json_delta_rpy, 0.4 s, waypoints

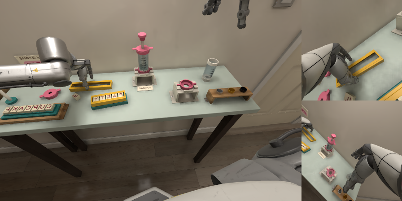R 439 -353 337, 0 0 -100, 100 0 0, 104, tips 9 -10 133, 25 112 135, 7 113 135, -11 113 131. L 689 74 38, 0 0 -100, -97 26 0, 41, tips 12 -12 134, 16 -90 135, 7 -47 80, -11 -43 71. Base. Camera 128 -29 448, 62 -23 -75, -35 -94 0

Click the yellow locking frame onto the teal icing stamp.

{"right": {"position": {"x": 0.1, "y": 0.4, "z": 0.1}, "rotation": {"roll": -0.1, "pitch": 0.0, "yaw": 0.0}}, "left": {"position": {"x": -0.1, "y": -0.1, "z": -19.3}, "rotation": {"roll": -0.1, "pitch": -0.1, "yaw": 0.0}, "grip": 0.40, "thumb": {"thumb_x": 0.4, "thumb_y": 0.3, "thumb_z": 0.0}, "index": {"index_x": 0.0, "index_y": -0.6, "index_z": 0.0}, "middle": {"middle_x": 0.0, "middle_y": 0.0, "middle_z": -0.7}, "ring": {"ring_x": 0.0, "ring_y": -0.4, "ring_z": -0.4}}}
